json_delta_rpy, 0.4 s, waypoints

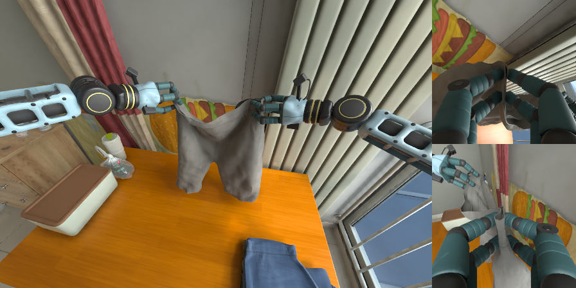R 593 -47 519, 43 88 -21, 90 -44 -1, 0, tips 19 -10 129, 19 4 127, -19 7 128, -19 -8 128. L 604 206 526, 78 -52 -35, -14 -69 71, 0, tips 18 9 129, 19 -7 128, -19 -9 129, -19 7 129. Base. Head 8 40. Camera 139 12 748, 76 11 -64, 14 -99 0

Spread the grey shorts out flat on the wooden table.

{"right": {"position": {"x": 1.2, "y": -10.6, "z": 0.4}, "thumb": {"thumb_x": 0.0, "thumb_y": 18.6, "thumb_z": -9.9}, "index": {"index_x": 0.0, "index_y": -21.8, "index_z": -14.4}, "middle": {"middle_x": 0.0, "middle_y": -25.6, "middle_z": -16.3}, "ring": {"ring_x": 0.0, "ring_y": 26.9, "ring_z": -17.0}}, "left": {"position": {"x": -0.7, "y": 0.8, "z": 0.0}, "rotation": {"roll": -16.3, "pitch": 12.9, "yaw": 2.3}, "thumb": {"thumb_x": 0.6, "thumb_y": -17.3, "thumb_z": -9.1}, "index": {"index_x": 0.0, "index_y": 26.0, "index_z": -16.3}, "middle": {"middle_x": 0.0, "middle_y": 27.8, "middle_z": -17.8}, "ring": {"ring_x": 0.0, "ring_y": -26.2, "ring_z": -17.0}}, "base": {"forward": -0.2, "left": 0.0, "turn_left": 0.0}}
